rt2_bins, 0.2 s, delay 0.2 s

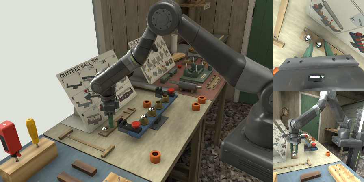R 638 248 32, 0 0 -100, 81 -59 0, 38. Base. Camera -100 785 633, 65 -62 -44, -71 -70 -4

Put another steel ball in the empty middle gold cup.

0 128 128 128 128 128 128 221 128 128 128
